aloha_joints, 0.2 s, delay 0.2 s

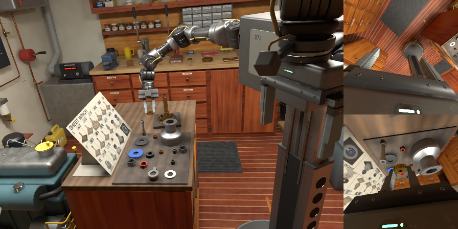R joints 74 78 -106 74 -46 36 24, 424 -576 154, 20 51 -84, -93 37 0, 33. L joints -23 143 28 100 -73 45 131, 466 428 543, 0 0 -100, 0 -100 0, 110. Torso joints 934. Base. Camera 772 694 771, -31 -84 -44, -92 39 -9
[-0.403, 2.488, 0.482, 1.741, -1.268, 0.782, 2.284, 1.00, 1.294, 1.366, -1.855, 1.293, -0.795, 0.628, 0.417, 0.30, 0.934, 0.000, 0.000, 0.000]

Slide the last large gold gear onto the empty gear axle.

[-0.404, 2.489, 0.481, 1.739, -1.268, 0.782, 2.283, 1.00, 1.308, 1.329, -1.988, 0.911, -0.907, 0.908, 0.117, 0.22, 0.934, 0.000, 0.000, 0.000]
